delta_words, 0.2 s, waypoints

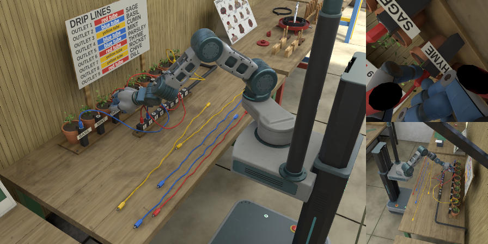R -308 801 1264, -74 48 48, -51 7 -86, 4, tips 0 -23 158, -17 0 123, 0 0 149, 23 0 94. Base. Camera 916, -1 58 82, 100 1 0

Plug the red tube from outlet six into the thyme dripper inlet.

R left 1 up 2 tipaway 0 close 4t500505495i494500490m500488491r501500505 B500500500
